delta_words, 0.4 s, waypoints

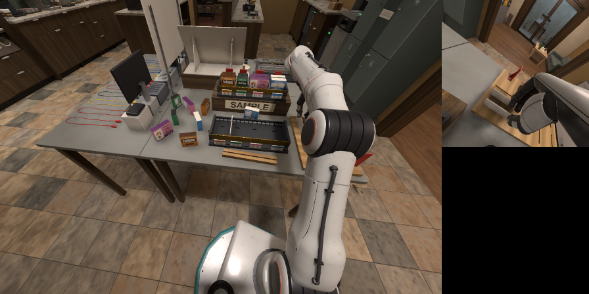R 436 491 620, -1 100 -1, 99 1 -14, 15, tips 21 48 177, 33 85 178, 9 84 178, -14 57 94, -30 55 84. Base. Camera 582, 0 77 63, 100 0 0

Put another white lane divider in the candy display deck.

R right 56 down 17 away 4 tipaway 0t500499500m500500500r500500500l500500500
